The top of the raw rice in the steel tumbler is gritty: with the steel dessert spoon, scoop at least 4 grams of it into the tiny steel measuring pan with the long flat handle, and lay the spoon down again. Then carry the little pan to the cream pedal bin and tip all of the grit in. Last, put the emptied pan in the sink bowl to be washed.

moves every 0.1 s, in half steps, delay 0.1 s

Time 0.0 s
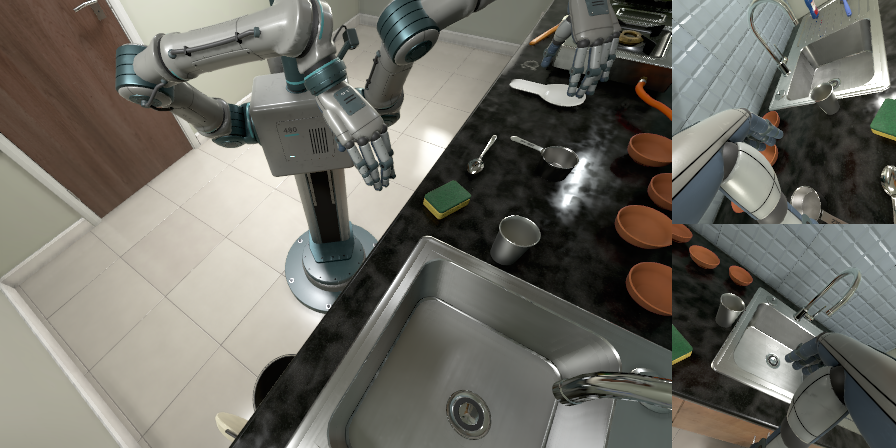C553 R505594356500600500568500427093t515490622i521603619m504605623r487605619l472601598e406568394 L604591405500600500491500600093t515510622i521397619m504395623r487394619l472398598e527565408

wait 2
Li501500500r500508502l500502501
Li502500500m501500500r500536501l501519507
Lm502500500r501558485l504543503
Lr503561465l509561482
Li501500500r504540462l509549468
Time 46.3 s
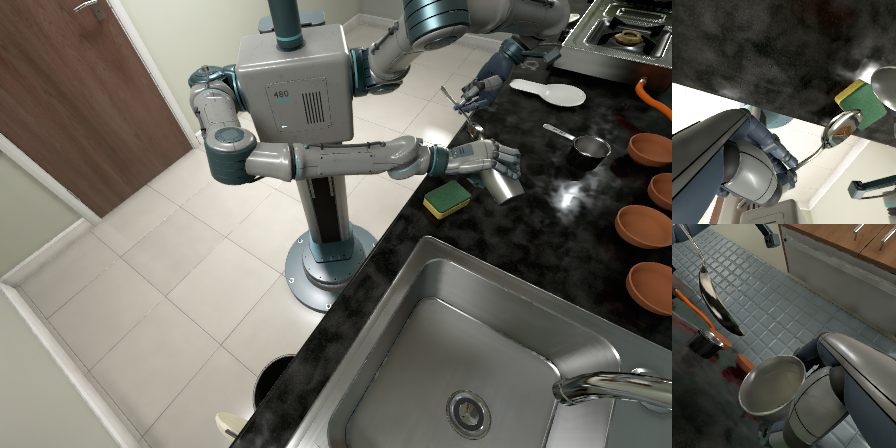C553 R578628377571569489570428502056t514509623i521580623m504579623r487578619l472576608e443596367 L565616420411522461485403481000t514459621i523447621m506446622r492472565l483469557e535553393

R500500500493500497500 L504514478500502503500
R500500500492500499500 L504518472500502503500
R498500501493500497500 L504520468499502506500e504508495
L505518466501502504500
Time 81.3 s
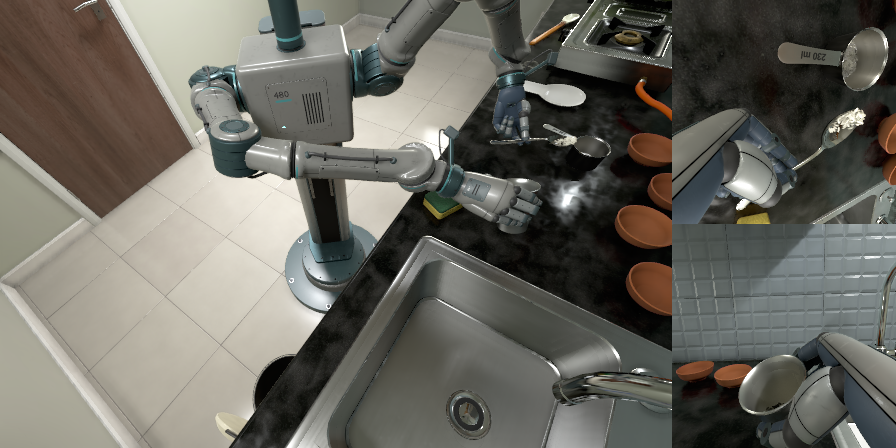C553 R580625354576562521551464422056t515509623i521580623m505580623r487578620l472576608e446593369 L606635409497513401482402488000t514459621i523446621m506446622r492472565l483469557e552544417

R499516468530514498500 L544508486503472500500
R498516467530514498500 L542508487500474500500
R497520468529514499500 L538508487500478500500
R497520472524512500500 L532506489501482502500
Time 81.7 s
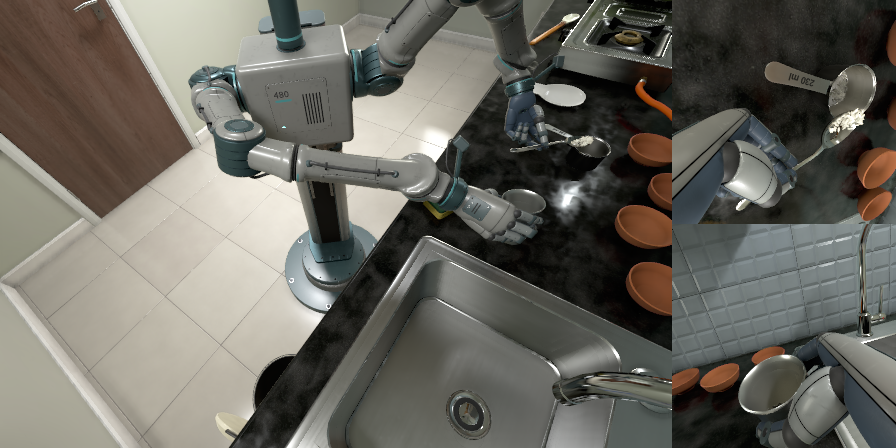C553 R581628348579555527542484411055t515509623i521580623m504580623r487578620l472576608e447594370 L617637406518514403486403483000t514459621i523446621m506446622r492472565l483469557e552545414

R499524478520510500500 L529504492500482500500
R498524484514506499500 L524504492500486500500
R497524490509504499500 L521502495500488500500e501506487
R498524494 L515502497500492500500
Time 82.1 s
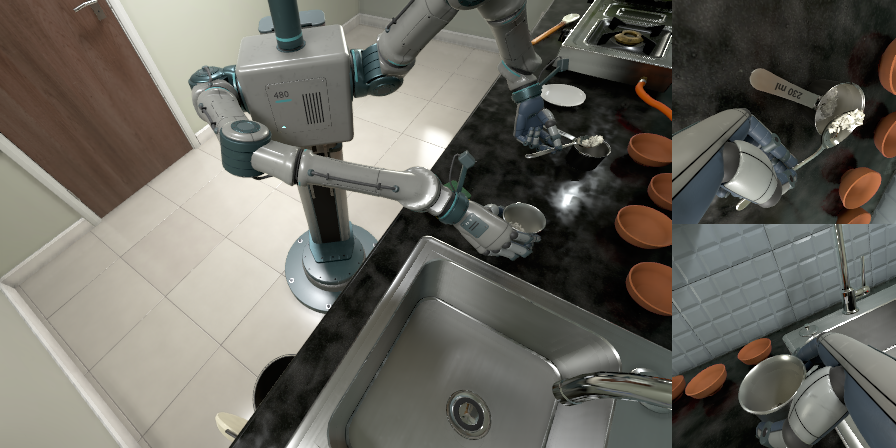C553 R580632343581551530536498407055t515509623i521580623m504580623r487578620l472576608e449595370 L624638405530515406488402481000t514459621i523446621m506446622r492472565l483469557e552546413

R500524497501502502500 L509502496500494500500
R500520500
R500516503
R500512500
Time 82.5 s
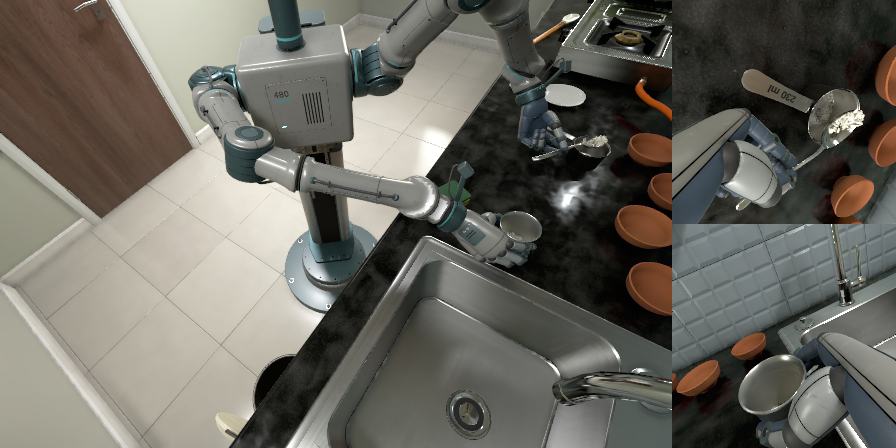C553 R580638342581550530534500406055t515509623i521580623m504580623r487578620l472576608e450599370 L626639404534515407490402481000t514459621i523446621m506446622r492472565l483469557e552547411

R500508500
Lt501482492
hold
hold
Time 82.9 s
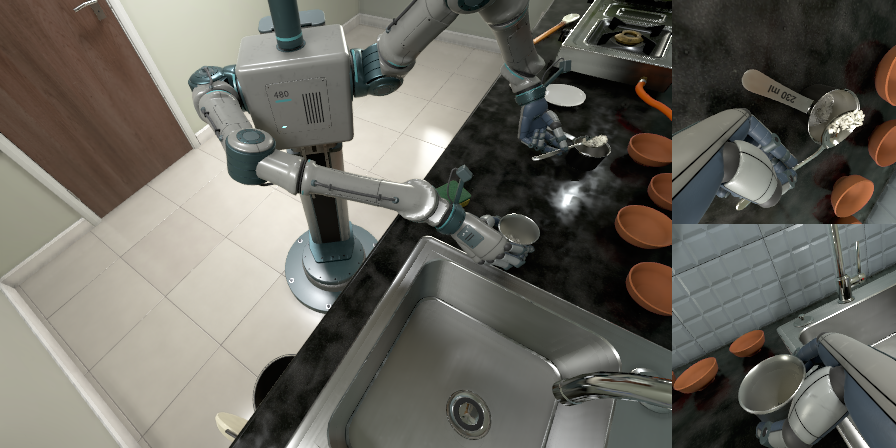C553 R580639342581550529534500406055t516509623i521580623m504580623r487578620l472576608e450600371 L626639404534515407490402480000t514459621i523446621m506446622r492472565l483469557e552547411

hold
hold
Rt499522496i500485499m500493499
Rt499511499i500493500m500497500r500498500 L501498502500500503500
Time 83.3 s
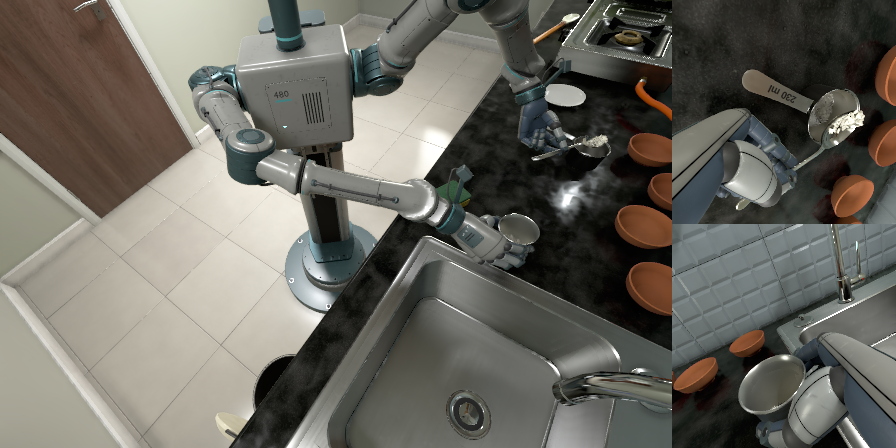C553 R580639342581550529534500406055t516509623i521580623m504580623r487578620l472576608e450600370 L626639404534515407490402481000t514459621i523447621m506446622r492472565l483469557e552547411

Rt500499500i500501500m500501500r500501500 L501498502499500508500
Rt500498500i500502500m500502500r500503500l500503500 L503496500498500514500
Rt500496499i500504500m500505500r500505500l500505499 L503494500494500519500
Rt500491499i500510499m500512500r500515499l501512497 L503492500493500525500
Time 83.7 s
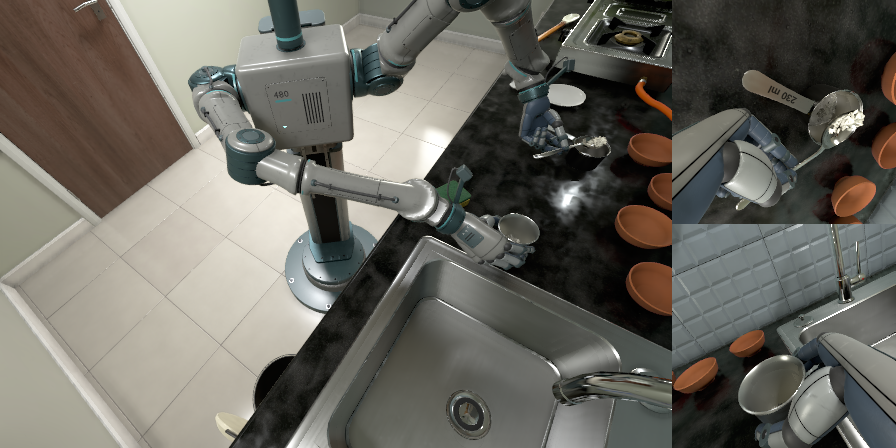C553 R580639342581550529534500406060t515507623i521583623m504581623r487580620l472577607e450600370 L627638404533516407497402482000t514459621i523447621m506446622r492472565l483469557e553546412

R500500500t500481498i500523495m500522500r500524499l500521493 L506490501494500529500
Rt500484499i500519496m500519500r500518500 L507488503493500532500e518504519
Rt500491499i500511497m500513499 L508490504496504532500
Rt500499500l499506497 L510490503502508533500
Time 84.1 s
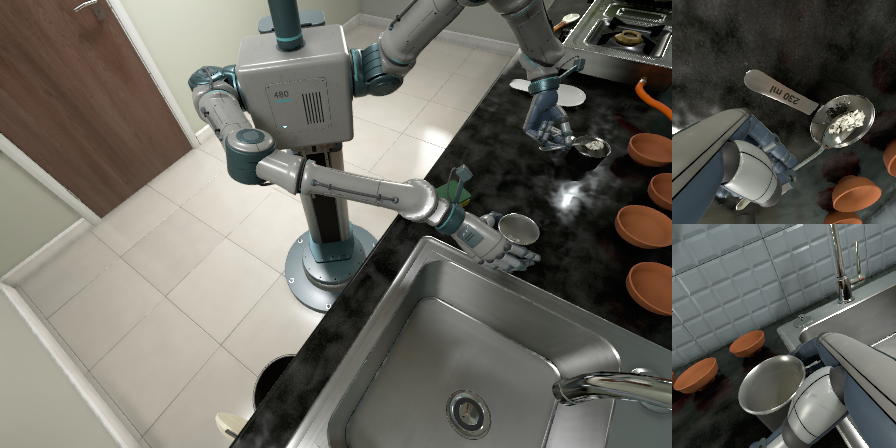C553 R580639342581550529534500406093t515491622i521602620m504600624r487601620l472595602e450600370 L627636404530518406516402487000t514459621i523447621m506446622r492472565l483469557e556546417

Rr500503499 L514490505505510534500
R496496498 L512490506508512531500
R490490497l500501499 L512490506511514529500
R484482495r500501500 L512490503514518527500
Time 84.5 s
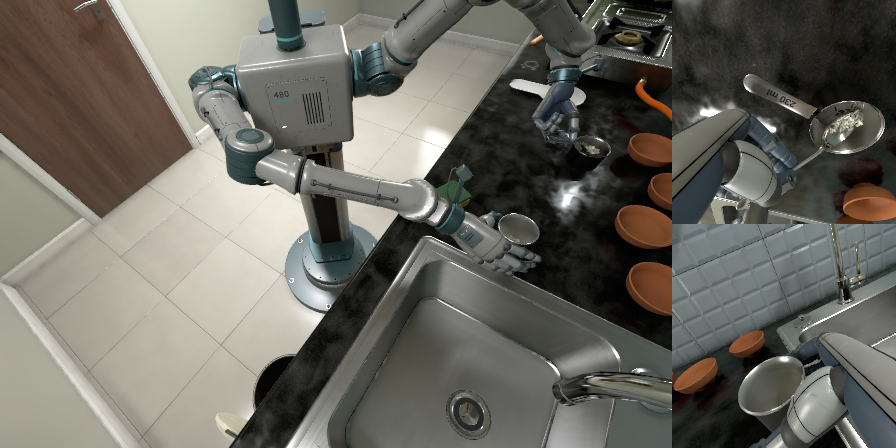C553 R580639342581550529534500406093t515489622i521604619m504605623r487604619l471601599e449600370 L629635405518527405538410482000t514459621i523447621m506446622r492472565l483469557e562548422

R480476492 L512492503515520524500
R474470492502498499500 L512492503515520521500
R467466489 L511492505517522517500
R456462487500500500500 L510492503518526512500
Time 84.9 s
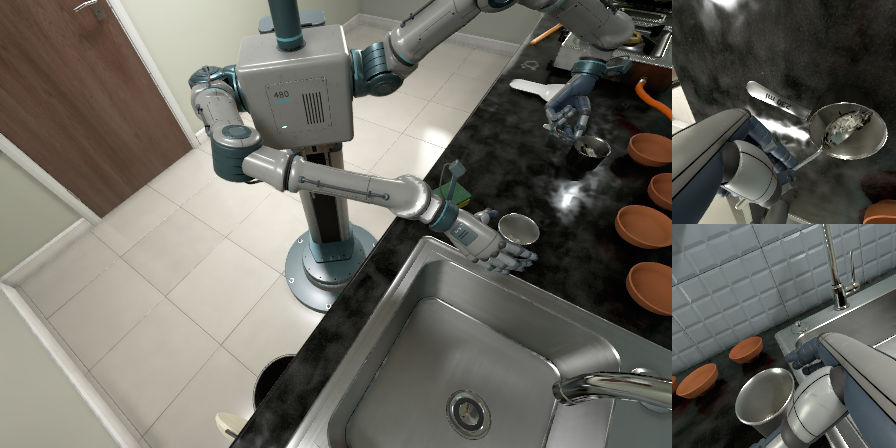C553 R575633340581550530535500406093t515489622i521604619m504605623r487606619l471601598e445596368 L632633407496540409551422463000t514459621i523447621m506446622r492472565l483469557e569553426

R446462487500502503500 L507492503520528508500e521526492
R437470489501504504500 L506492501520528508500
R427480488501504504500 L506494501519528506500
R417488491499506506500e420480489 L508494501519530506500
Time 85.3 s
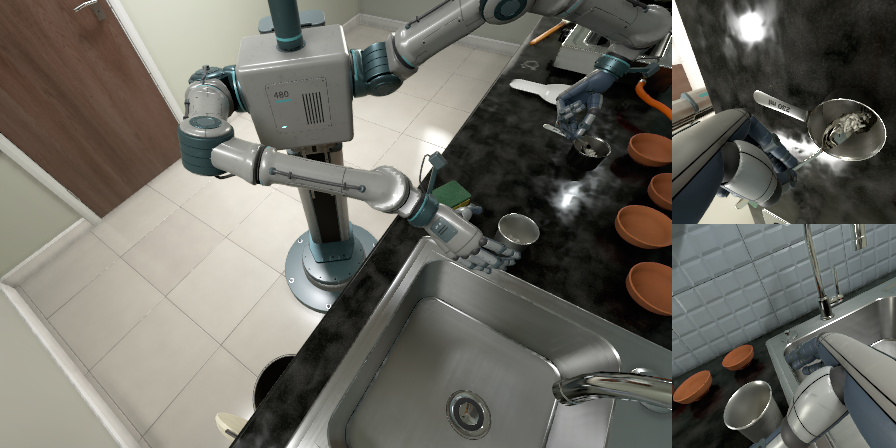C553 R563626337581552528532501405093t515489622i521604619m504605623r487606619l471601598e434588366 L632632408474553419546433442000t514459621i523447621m506446622r492472565l483469557e574558425

R411496493500508507500e418484493 L507492500521530505500
R403502492501510509500e413482499 L504492499521528505500
R398510492501510509500 L504494499521528505500
R394512493500510510500 L504494499522528504500
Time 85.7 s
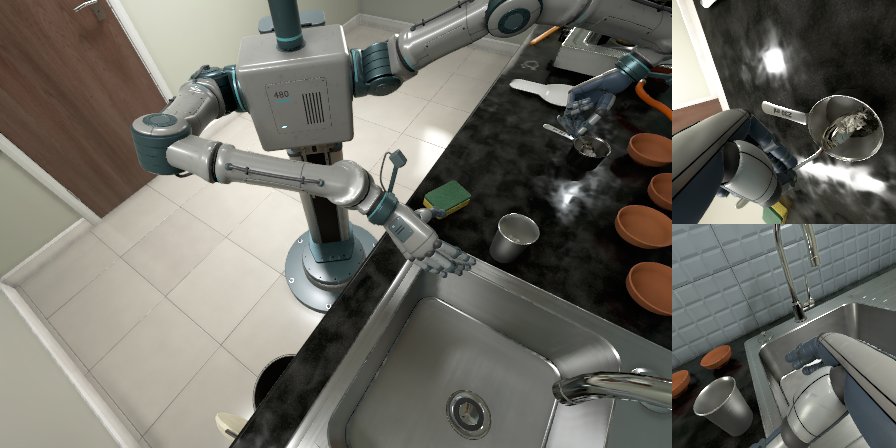C553 R542626335580556522525502403093t515489622i521604619m504605623r487606619l471601598e416584364 L633631409455562436533445423000t514459621i523447621m506446622r492472565l483469557e577564424

R396514493501510512500 L504494499521528502500
R394514493501510512500 L503494498522530499500
R394514493500510510500 L502496496520528498500
R393512491500510510500e417492533 L501496494520528498500
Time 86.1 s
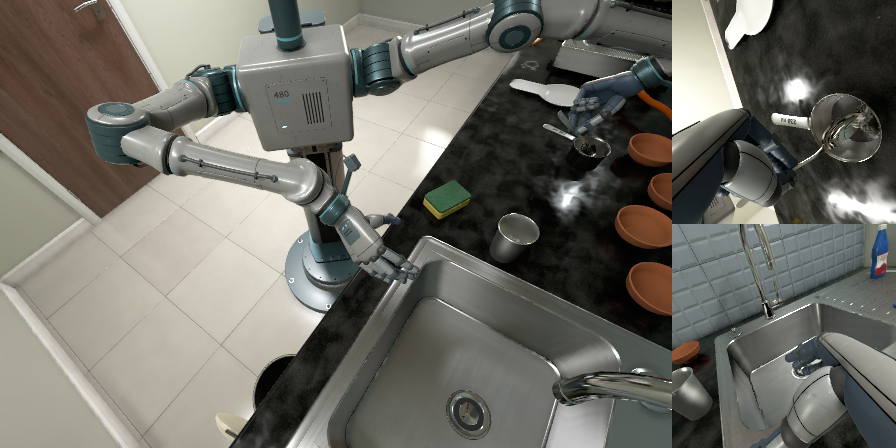C553 R522628333577561517518504402093t515490622i521604619m504605623r487606619l471601598e397579368 L634630409444570456518458411000t514459621i523447621m506446622r492472565l483469557e580570421

R393512491501510512500 L500496497522530499500
R394514493501510512500 L500494497522530499500
R395514492501512512500 L502496496522528499500
R394516493501512512500 L502496496520528498500
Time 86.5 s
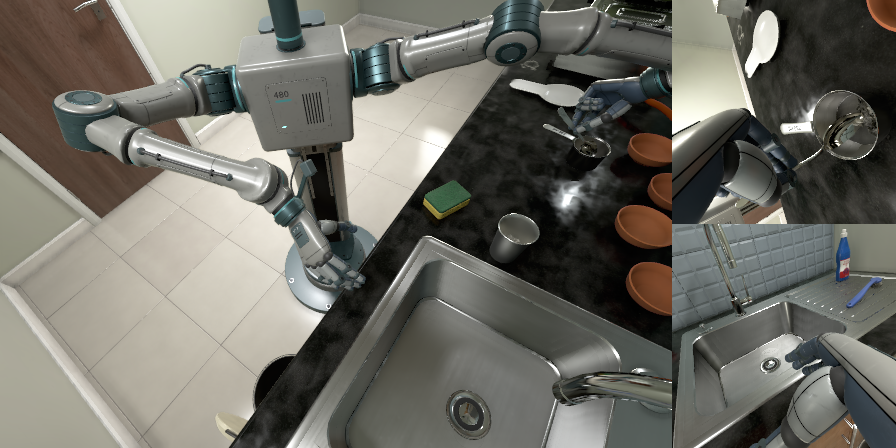C553 R499631331574567510510504401093t515489622i521604619m504605623r487606619l471601598e380577376 L634629410437576481497473404000t514459621i523447621m506446622r492472565l483469557e578573414

R394516493501510512500 L501496494522530496500
R396518493501510509500e435516554 L500496497522530496500
R396522493501510509500e438522557 L500496497520530498500
R395528495501510512500e440526561 L499498498520530498500
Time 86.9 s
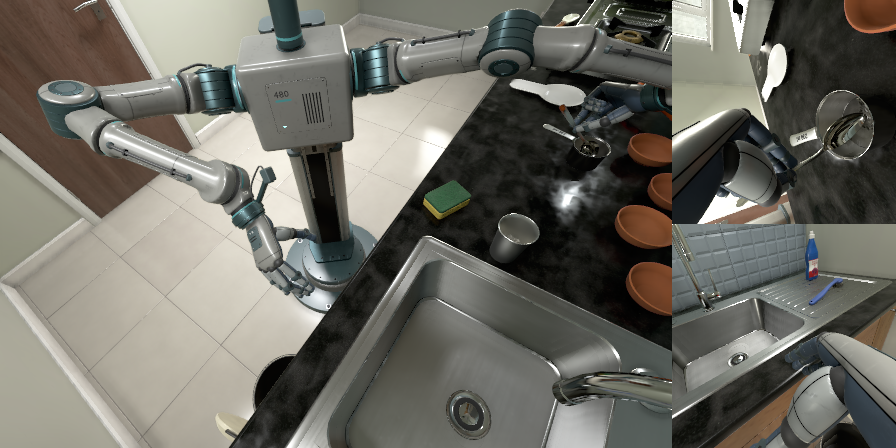C553 R473635329569572504500505400093t515489622i521604619m504605623r487606619l471601598e365578387 L634628410438577510472490404000t514459621i523447621m506445622r492472565l483469557e574574406

R398528495501510512500 L499498498519530496500t503482492
R399530497500512510500 L499498498518530494500
R398532495500512510500 L499500498518532494500
R399532497501510509500 L500498500518532494500
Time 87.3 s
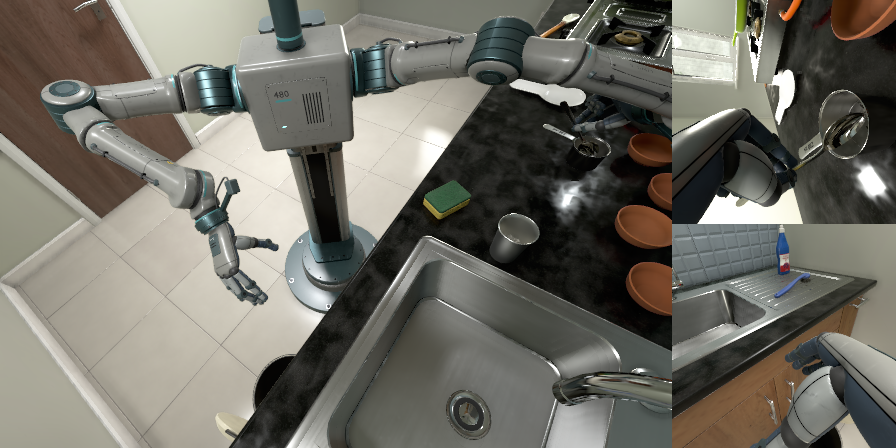C553 R450641328563577498491505401093t515489622i521604619m504605623r487606619l471601598e353585401 L634628411445576535451504413000t514459622i523447621m506445622r492472565l483469557e567573398

R400532496501510509500 L500500500516528495500
R400534496500510510500 L498500501515524497500
R399534497500510510500 L498500501512520496500e467500475
R399534497500510510500 L500500500508514497500
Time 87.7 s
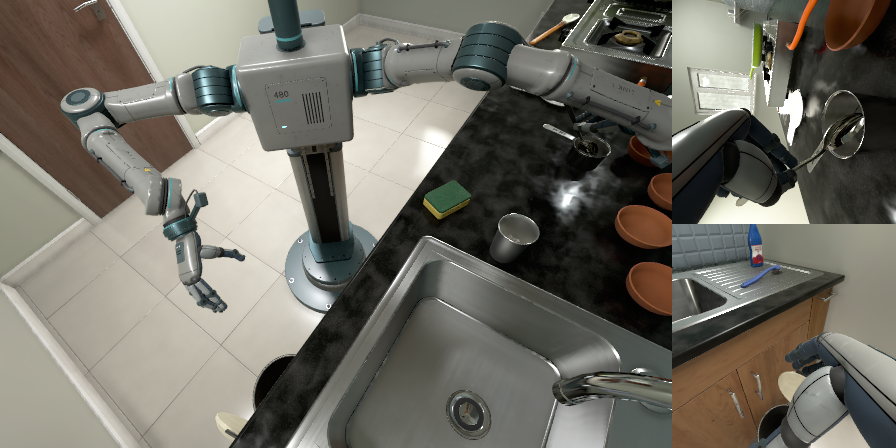C553 R428648327558581494483504402093t515490622i521604619m504605623r487606619l471601598e345598416 L634628412456572554435515426000t514459622i523447621m506445622r492472565l483469557e559572392

R399534497501510512500 L499500498503510498500
R399534497501510512500 L500500500502504499500
R397534498500512510500
R399532497500512510500
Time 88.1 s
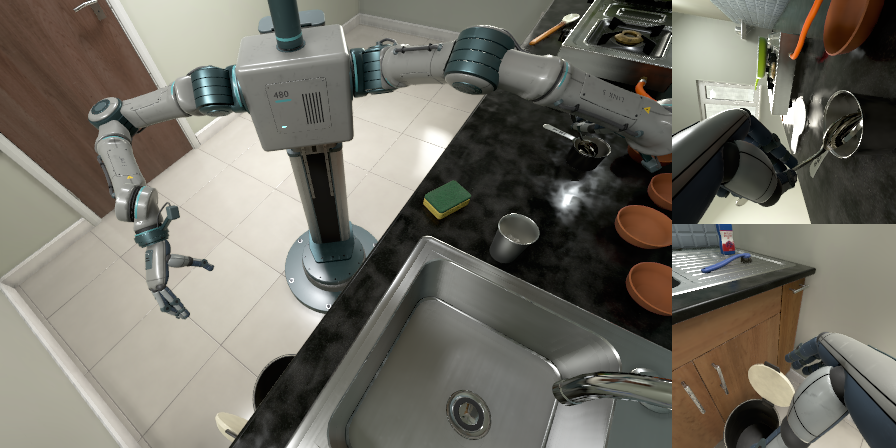C553 R406656325551585489475503403093t515490622i521604619m504605623r487606619l471601598e344613430 L634628412460571558431518430000t514459622i523447621m506445622r492472565l483469557e555572389

R402532497501510509500
R410530496501508509500
R420526496500508507500
R436522497500508507500
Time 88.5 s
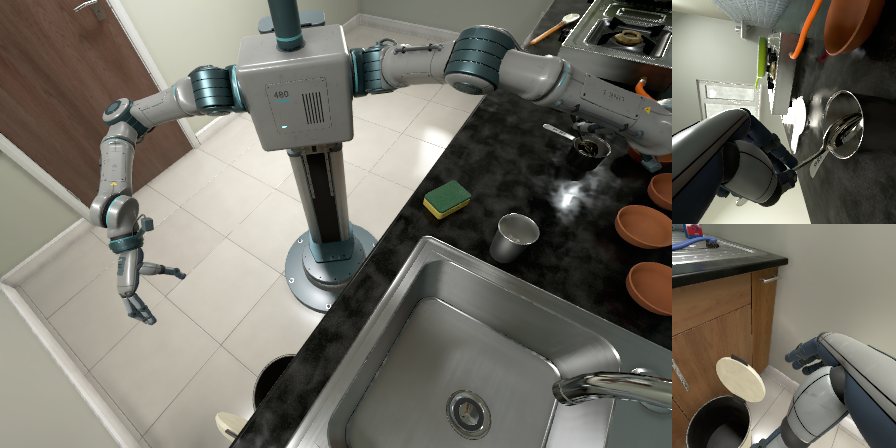C553 R385663325545588486468501405093t515490622i521604619m504605623r487606619l471601598e345619438 L634628412460571558431518430000t514459622i523447621m506445622r492472565l483469557e555572389

R449518498499506506500
R462512498501504504500
R474508499500504503500
R487504499
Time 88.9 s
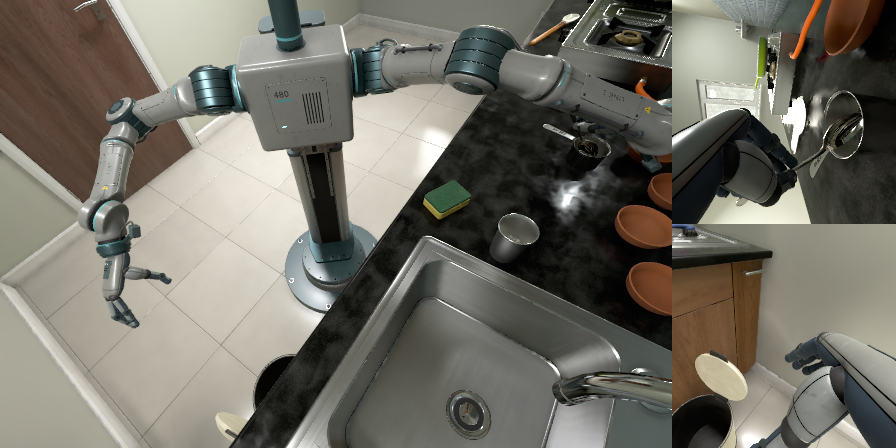C553 R375666324542590485465500406093t515490622i521604619m504605623r487606619l471601598e345620440 L634628412460571558431518430000t514459622i523447621m506445622r492472565l483469557e555572389

hold
hold
L501496502498504501500
L501488504497506502500
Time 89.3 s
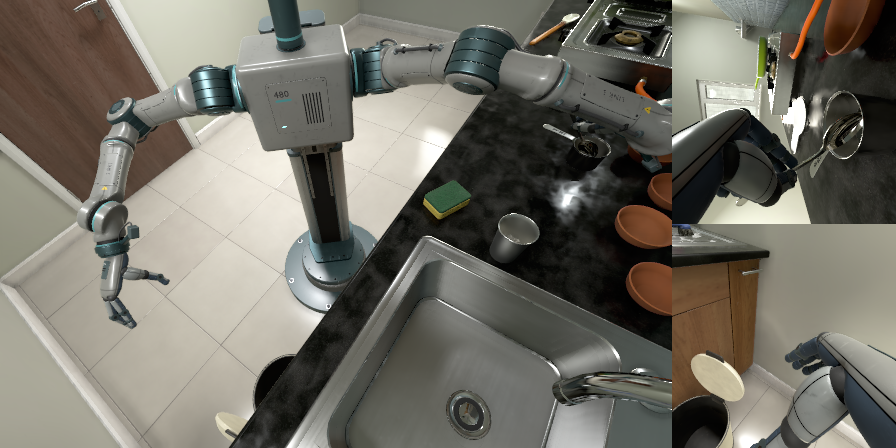C553 R374666324541590484464500407093t515490622i521604619m504605623r487606619l471601598e345621441 L635628412460571558431518430000t514459622i523447621m506445622r492472565l483469557e555572389

L500480507492510503500
L501474509489514505500
L502470513487518507500
L499468516486520508500
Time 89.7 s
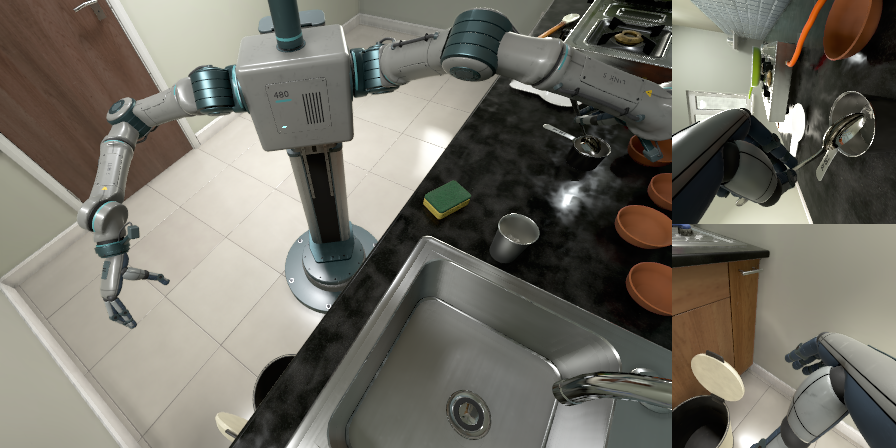C553 R374666324541590484464500407093t515490622i521604619m504605623r487606619l471601598e345621441 L635624413462573557424512435000t514459622i523447621m506445622r492472565l483469557e553566391

L490472517481524508500
L484478519480526510500
L477486519480528510500
L470496519480528510500
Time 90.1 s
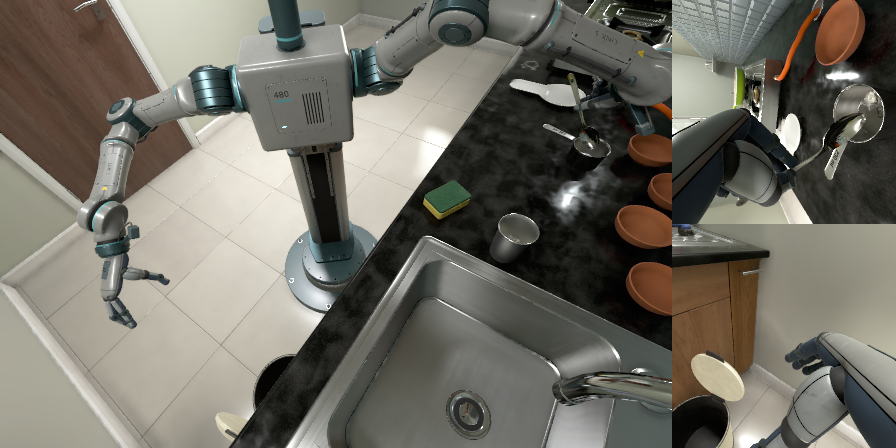C553 R374666324541590484464500407093t515490622i521604619m504605623r487606619l471601598e345621441 L633619416467578554415500448000t514459622i523447621m506445622r492472565l483469557e547554398

L463506517478526511500
L458514518479528512500
L457518516481528511500
L456518514478526511500e464466549
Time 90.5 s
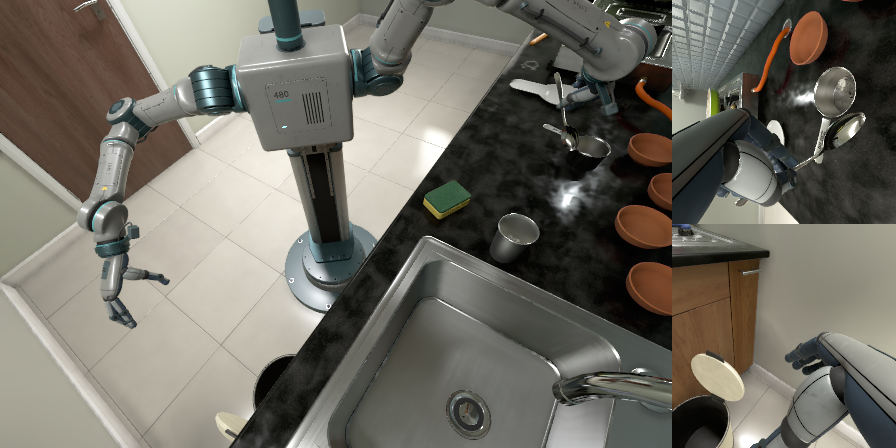C553 R374666324541590484464500407093t515490622i521604619m504605623r487606619l471601598e345621441 L625621421471583547406484471000t514459622i523447621m506445622r492472565l483469557e538542409

L458518513478526511500e464472543
L458520513480526510500e470476547
L457522512479528512500e473478552
L458522511479528512500e479480552
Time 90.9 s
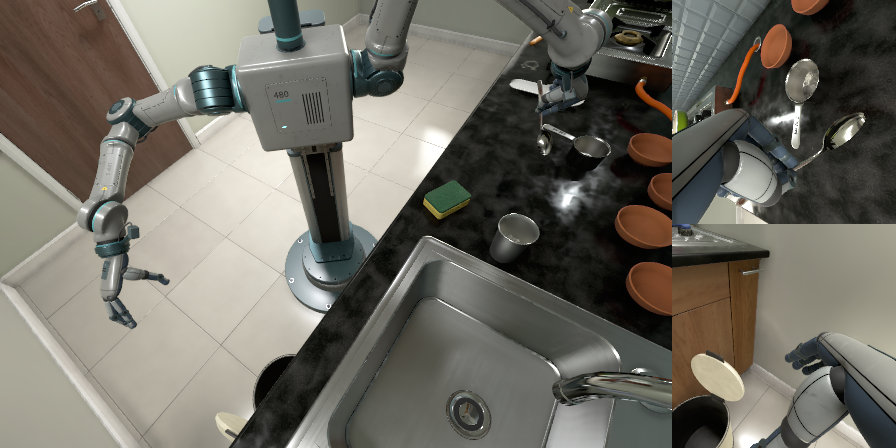C553 R374666324541590484464500407093t515490622i521604619m504605623r487606619l471601598e345621441 L615625423473588539404474494000t514459622i523447621m506445622r492472565l483469557e530535419

L459522508478528511500e481484548
L459524505478526511500e480490530
L459524505481526511500e481496511
L458524503481528511500e482498503
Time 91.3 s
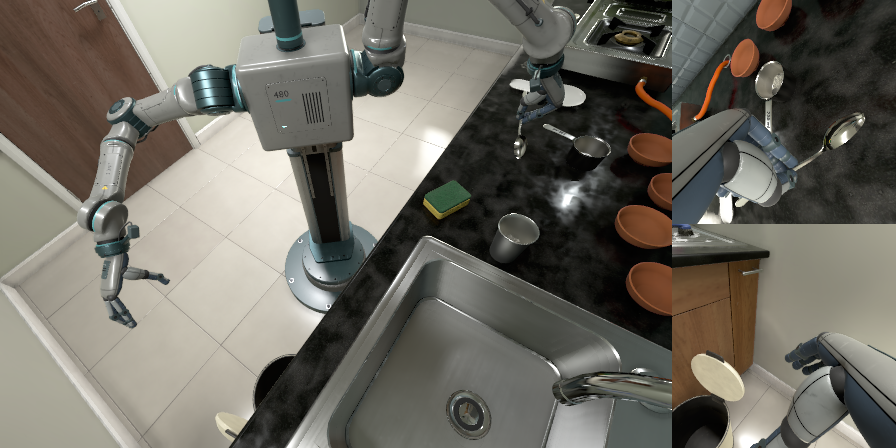C553 R374666324541590484464500407093t515490622i521604619m504605623r487606619l471601598e345621441 L607630424473591531407467515000t514459622i523447621m506445622r492472565l483469557e526532428

L457524502479528512500e487500502
L458526501478528511500e494500502
L463528500480526510500e502500503
L467528499483526510500e512500503
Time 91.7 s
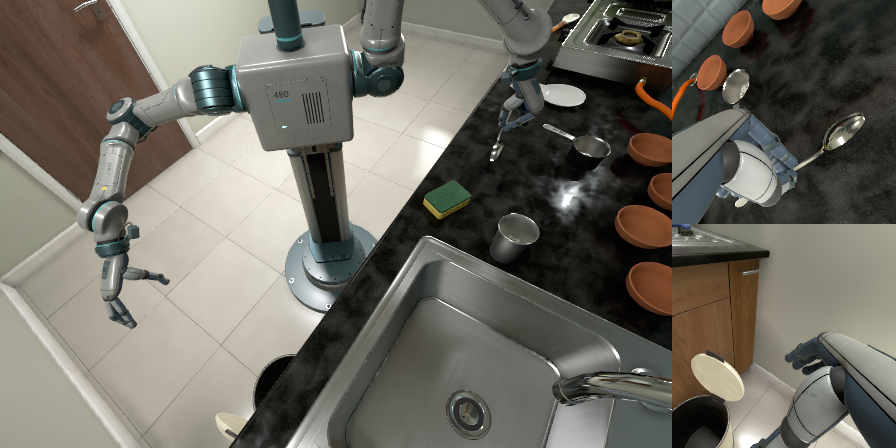C553 R374666324541590484464500407093t515490622i521604619m504605623r487606619l471601598e345621441 L598635424471593522415464539000t514459622i523447621m506445622r492472565l483469557e522531429

L472530496484524509500e522500506
L479530495486520508500e529500506
L485532496487516507500e534504505
L493528497489514505500e535506504
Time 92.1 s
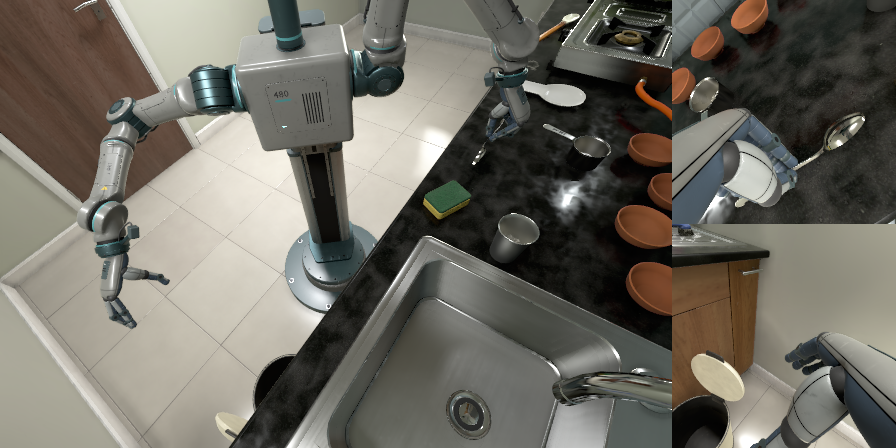C553 R374666324541590484464500407093t515490622i521604619m504605623r487606619l471601598e345621441 L591642423468593516427465559000t514459622i523447621m506445622r492472565l483469557e526531430

L496524498491510504500e532506504
L499520498495506504500e527504503
L499514498497504502500e520504500
L500508497498504501500e515504497
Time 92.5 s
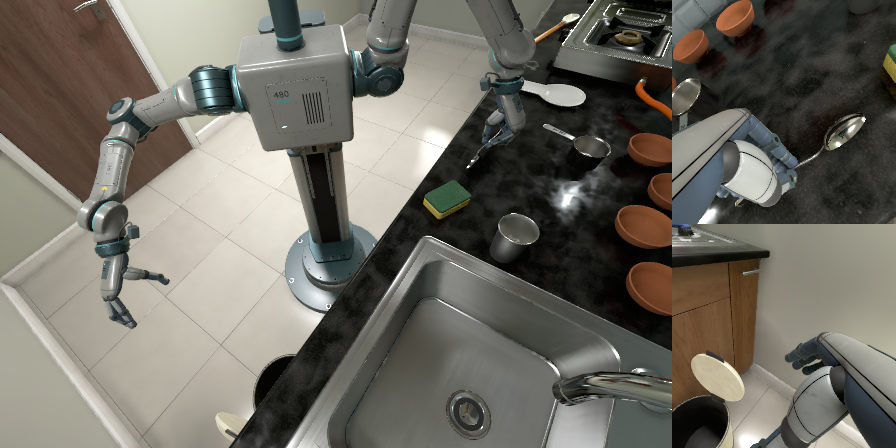C553 R374666324541590484464500407093t515490622i521604619m504605623r487606619l471601598e345621441 L590647423466593513432466565000t514459622i523447621m506445622r492472565l483469557e533532431

L502504499e508502497
L500502500e502502499
hold
hold
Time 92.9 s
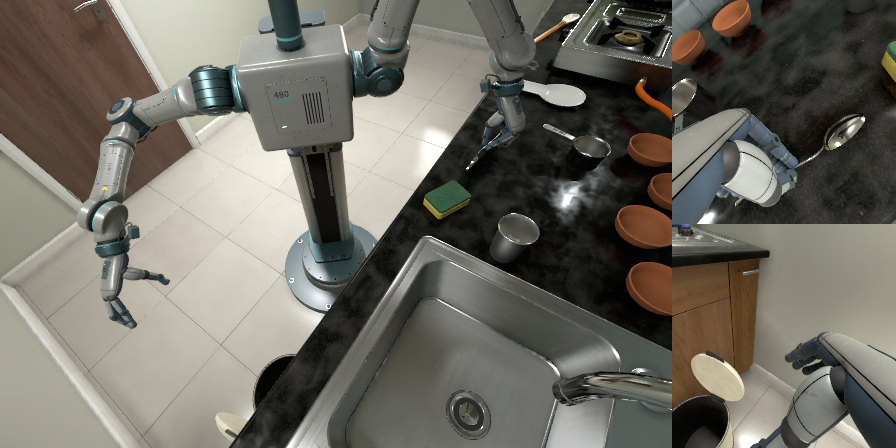C553 R374666324541590484464500407093t515490622i521604619m504605623r487606619l471601598e345621441 L590648422466593513433466566000t514459622i523447621m506445622r492472565l483469557e535533430

L500500500
L500504500e504502495
L500508500e507504490
L500510500e509504489
L500510500e509504489
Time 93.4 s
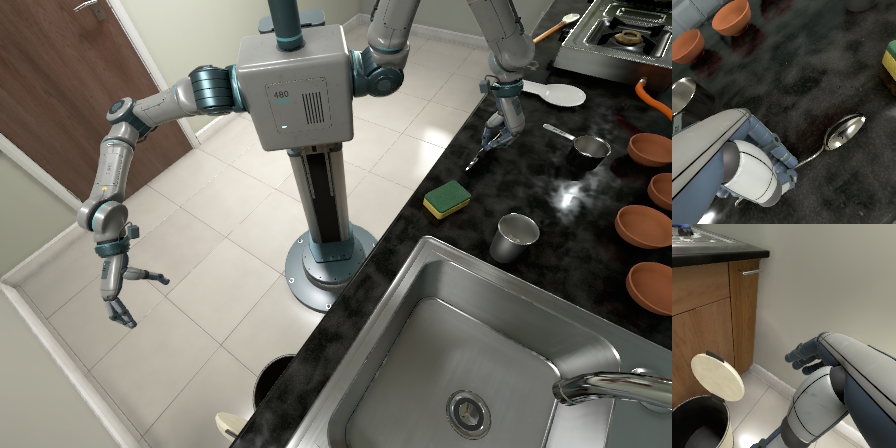C553 R374666324541590484464500407093t515490622i521604619m504605623r487606619l471601598e345621441 L590649422466593513433466566000t514459622i523447621m506445622r492472565l483469557e536533429

Le504504492
hold
L500500500t503482491i499507497m499507497
hold
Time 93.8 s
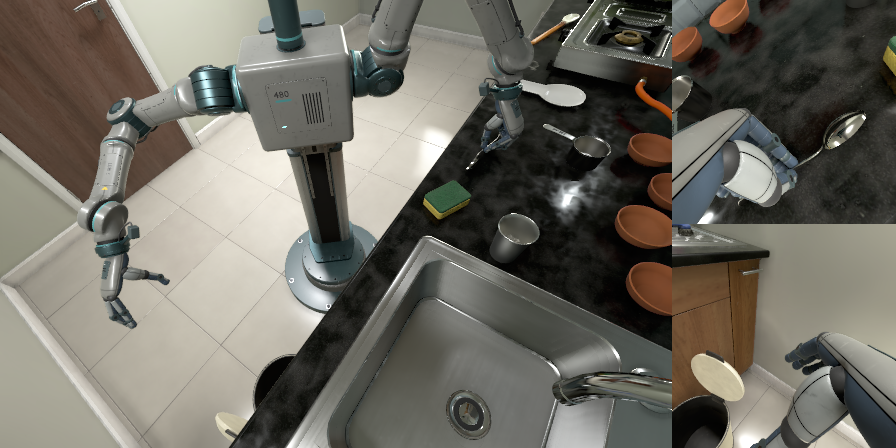C553 R374666324541590484464500407093t515490622i521604619m504605623r487606619l471601598e345621441 L590651422466593513433466566000t514459622i523447621m506445622r492472565l483469557e537534427

Lt502486494i499506498m500505498
Lt501495498i499502499m500502499r500500499
Lt500501500i499499500m501499500r500500499
Lt500503500i500497501m500497500r499500500
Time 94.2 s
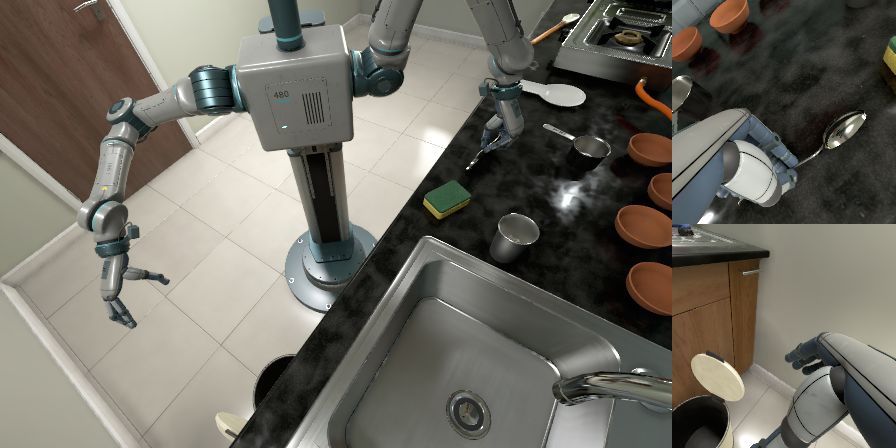C553 R374666324541590484464500407093t515490622i521604619m504605623r487606619l471601598e345621441 L590651422466593513433466566000t514459622i523446621m506445622r492472565l483469557e537534427

Lt500505500i500495501m500495500r499500500
Lt501516500i501486502m500485500r500500504l500500506
Li500485501m500488500r500498509l500500509
Lt501510500i500489501l499499510
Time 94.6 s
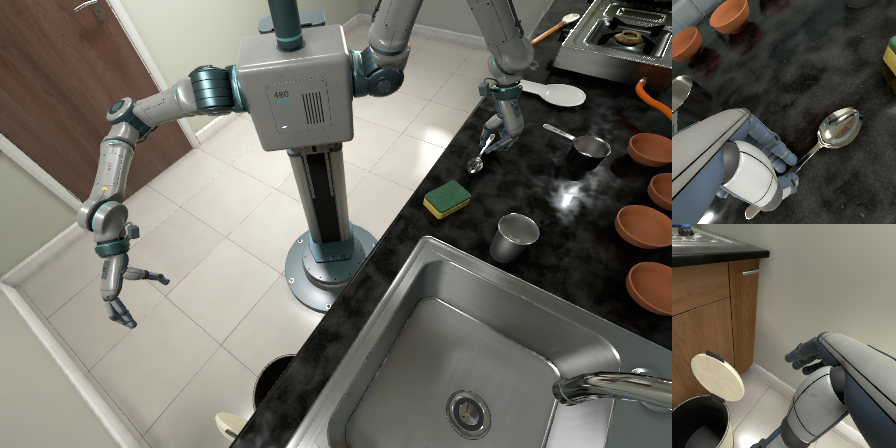C553 R374666324541590484464500407093t515490622i521604619m504605623r487606619l471601598e345621441 L590651422466593513433466566012t514466622i523440622m506438623r492472566l483469558e537534427

Lt500503500m500494501r500499505l499499505
Li500499499r500499503l499499504
Lm501495501r500499503
Lt500499500m501494502r499499503l501499504
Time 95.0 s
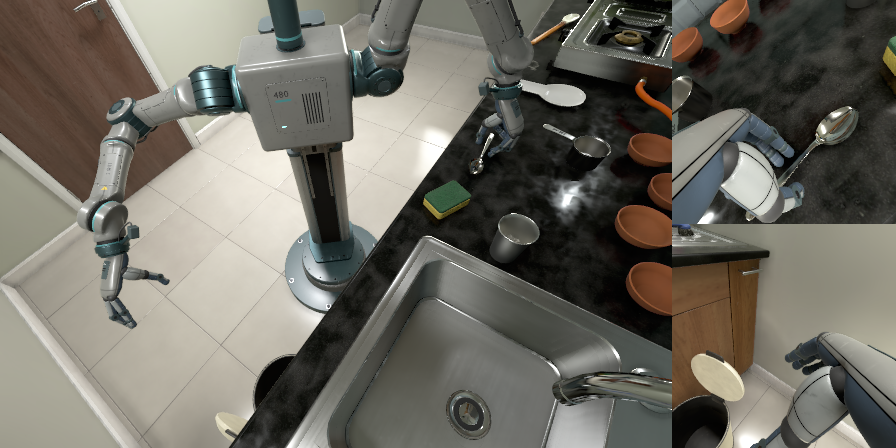C553 R374666324541590484464500407093t515490622i521604619m504605623r487606619l471601598e345621441 L590650422466593513433467566029t515476622i523430623m506433622r492470574l482468566e536534427

hold
Lm500493502e501502494
L500500500e501502487
L502498499m500493502l500500501e498504484
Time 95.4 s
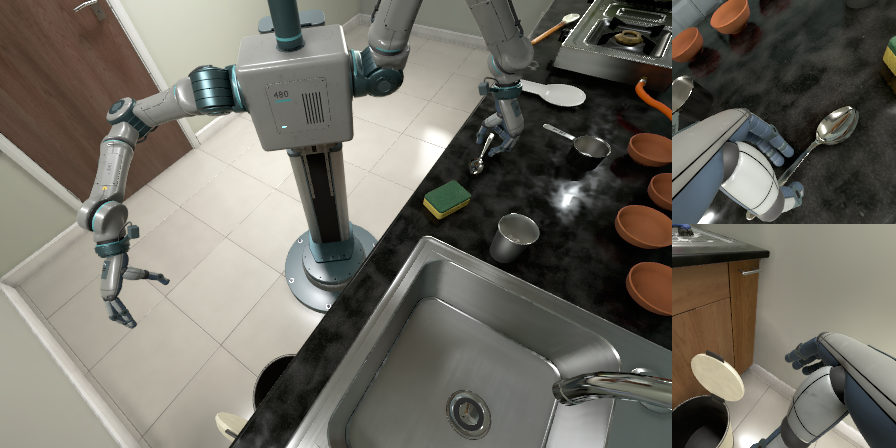C553 R374666324541590484464500407093t515490622i521604619m504605623r487606619l471601598e345621441 L590650423466593513433467566029t515475622i523430623m506432622r491469578l482468570e536534427

L502498499e497504482
L502494499e494504482
L503488498e490504480
L508478497m500499500e486506473
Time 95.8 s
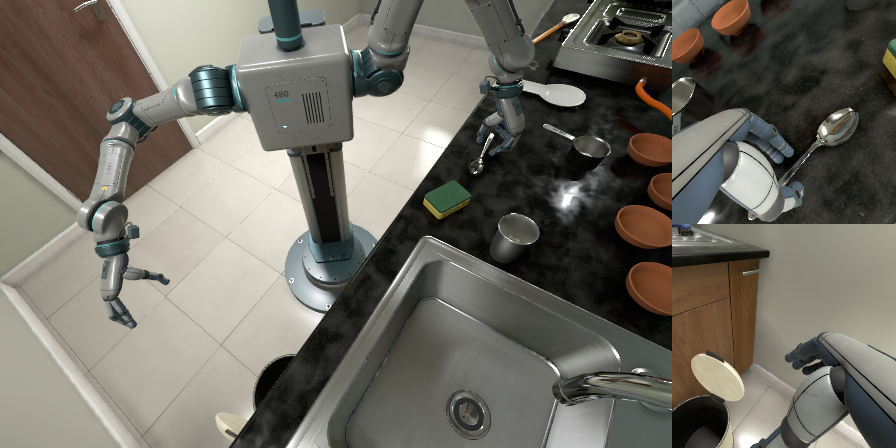C553 R374666324541590484464500407093t515490622i521604619m504605623r487606619l471601598e345621441 L591649422466593513433466566032t515475622i523430623m506426624r491469578l482468570e535535423

L509470496m500503499e483508466
L511464495m500504499e479510464
L514460495m500504499e480512465
L512462496e483510470
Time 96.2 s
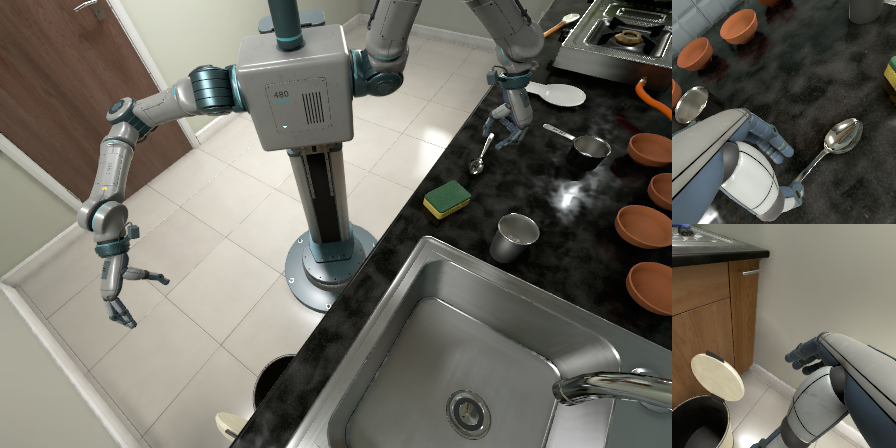C553 R374666324541590484464500407093t515490622i521604619m504605623r487606619l471601598e345621441 L593643421466593513433466566031t515475622i523430623m506428623r491469578l482468570e531536416

L510468497e487506482
L508476497e491502494
L506484498e496500501
L502492499e498498501
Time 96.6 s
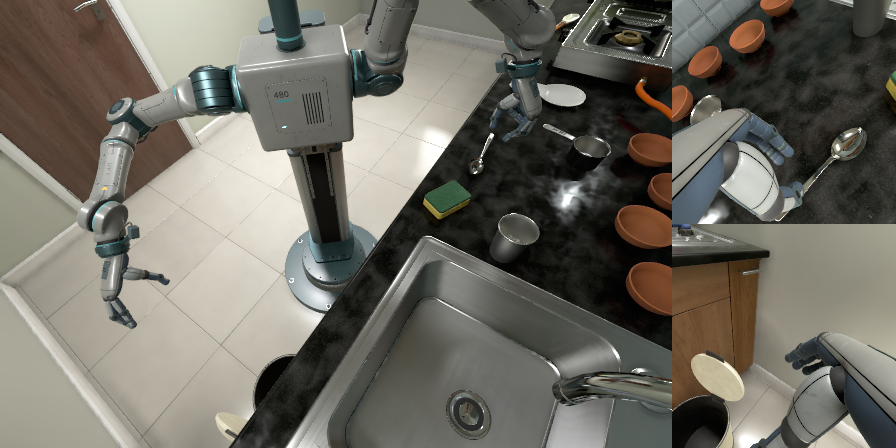C553 R374666324541590484464500407093t515490622i521604619m504605623r487606619l471601598e345621441 L595636421466593513433466566030t515475622i523430623m506430623r491469578l482468570e528538412

L500498500
hold
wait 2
L501502504500498500500
L503502510506494501500
